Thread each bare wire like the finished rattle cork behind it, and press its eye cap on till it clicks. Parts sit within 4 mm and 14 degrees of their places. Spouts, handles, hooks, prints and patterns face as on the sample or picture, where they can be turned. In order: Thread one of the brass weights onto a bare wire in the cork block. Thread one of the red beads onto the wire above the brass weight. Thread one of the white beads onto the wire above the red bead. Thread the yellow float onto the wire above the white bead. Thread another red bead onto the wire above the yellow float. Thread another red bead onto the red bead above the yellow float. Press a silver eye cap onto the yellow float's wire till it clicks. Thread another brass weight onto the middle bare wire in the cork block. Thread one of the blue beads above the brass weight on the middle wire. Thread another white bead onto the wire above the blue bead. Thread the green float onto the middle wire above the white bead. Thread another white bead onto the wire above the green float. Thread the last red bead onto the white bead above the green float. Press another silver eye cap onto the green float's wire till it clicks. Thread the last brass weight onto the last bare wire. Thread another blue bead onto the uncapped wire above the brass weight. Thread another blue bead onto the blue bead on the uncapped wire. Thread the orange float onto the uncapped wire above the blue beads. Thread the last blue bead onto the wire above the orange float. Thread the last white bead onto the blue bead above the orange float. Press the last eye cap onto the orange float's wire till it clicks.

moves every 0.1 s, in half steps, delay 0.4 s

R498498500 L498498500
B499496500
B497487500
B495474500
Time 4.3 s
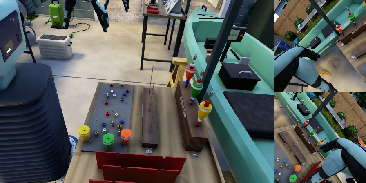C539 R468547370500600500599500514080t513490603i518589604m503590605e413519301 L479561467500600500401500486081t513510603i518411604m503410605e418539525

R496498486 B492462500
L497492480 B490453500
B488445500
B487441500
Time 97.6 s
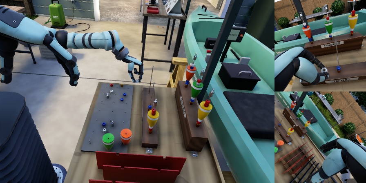C539 R464547311500600500599500514080t513490603i518589604m503590605e408520241 L507618413515587453405500469004t513474604i513452606m506462553e416598458

hold
L496498503502498498500
L496498503
hold
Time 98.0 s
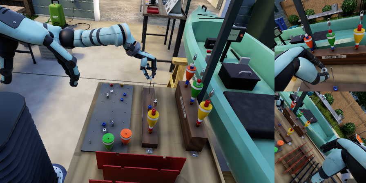C539 R464547311500600500599500514080t513490603i518589604m503590605e408520241 L521606404522587455411499454005t513474604i513452606m506462553e427590447

L500498498
L507500489
L512502482
L508504487
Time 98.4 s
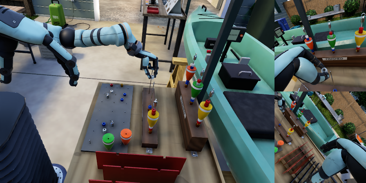C539 R463547311500600500599500514080t513490603i518589604m503590605e408520241 L522605404524587456412500453005t513474604i513452606m506462553e428590446

L501506496
L498508500
L496514503
L496526501
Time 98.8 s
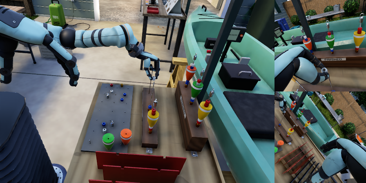C539 R463547311500600500599500514080t513490603i518589604m503590605e408520241 L524606401524587456412500453005t513474604i513452606m506462553e429589443

L498540500
L498558500
L496576501
L496584503
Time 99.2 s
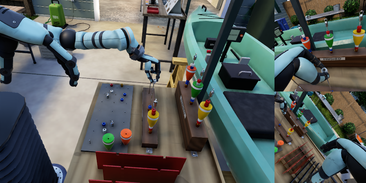C539 R463547311500600500599500514080t513490603i518589604m503590605e408520241 L524609401524587456412500453005t513474604i513452606m506462553e429591443

L498584502
L498572500
L496554501
L496536501
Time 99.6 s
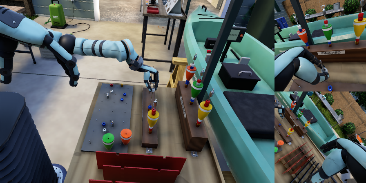C539 R464547311500600500599500514080t513490603i518589604m503590605e408520241 L524622400524587456412500453005t513474604i513452606m506462553e427597442

L498520500
L498508500
hold
hold
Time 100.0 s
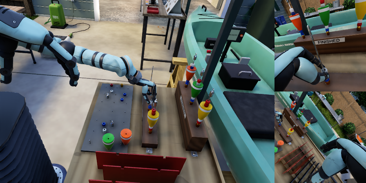C539 R464547311500600500599500514080t513490603i518589604m503590605e408520241 L524639401524587456412500453005t513474604i513452606m506462553e424603439

hold
hold
hold
hold
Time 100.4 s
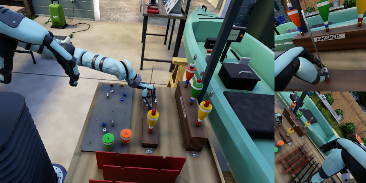C539 R463547311500600500599500514080t513490603i518589604m503590605e408520241 L525642400524587456412500453005t513474604i513452606m506462553e424604438

hold
L496496503t501495499i501505499
L497494505t501500500i500501500
Lt500501500i500499500
L496496503t500502500i500499500
L496496503t500502500i500498500
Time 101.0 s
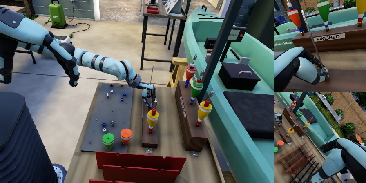C539 R464547311500600500599500514080t513490603i518589604m503590605e408520241 L525642400524587456412500453005t513474604i513452606m506462553e424604438

L495494505t500502500i500497500
L491490507t500508500i500489499m500501503
L485488506t500513500i500485499m500502504
L471486496t500517500i500482500m500501506
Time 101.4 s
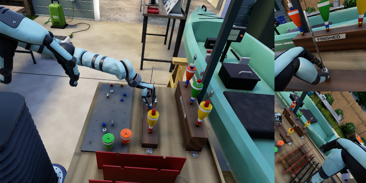C539 R464547311500600500599500514080t513490603i518589604m503590605e408520241 L524641401524587456412500453007t513476604i513450606m506462553e424604438

L457482484t500518500i500482500m500500505
L442482464t500514500i500486500m499499505
L434482445t500507500e479522507
L430482433t500502500
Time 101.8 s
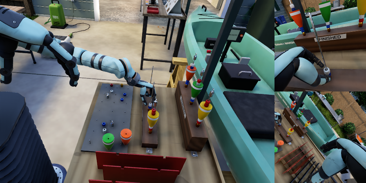C539 R464547311500600500599500514080t513490603i518589604m503590605e408520241 L523640402524587456412500453018t513483605i513441605m506463555e423604440

L429484429m500500501
L431486427498502502500
L433486425
L432488423
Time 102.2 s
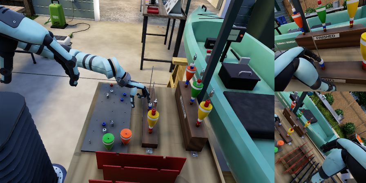C539 R463547311500600500599500514080t513490603i518589604m503590605e408520241 L511637394524587456412501452046t513501605i513422605m505463561e418609444

L435490424e494524458
L439492426e496520456
L444496431
L458502447
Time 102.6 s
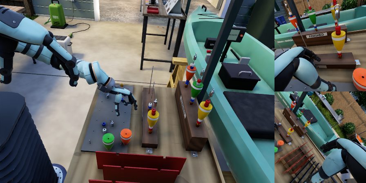C539 R464547311500600500599500514080t513490603i518589604m503590605e408520241 L496634378524587456412500453046t513501605i513422605m505463562e414616439

L473506465
L486504484
L495500497
hold
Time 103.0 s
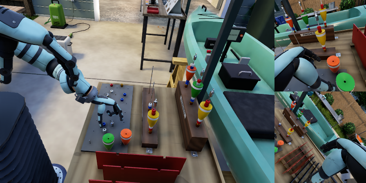C539 R463547311500600500599500514080t513490603i518589604m503590605e408519241 L483633362524587456412500453046t513501605i513422605m505463562e412622429

hold
L505514489t500499500i500503500
L511530478t500496500i500505500
L511532480
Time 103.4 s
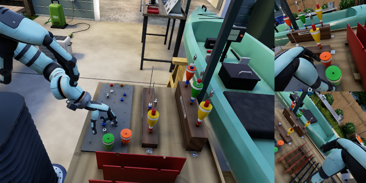C539 R464547311500600500599500514080t513490603i518589604m503590605e408519242 L479634357523587456412500453046t513501605i513422605m505463562e411623425

L506526487t500497500i500505500e505494495
L501518494t500497500i500505500
L500510500t500497500i500505500
Li500505500
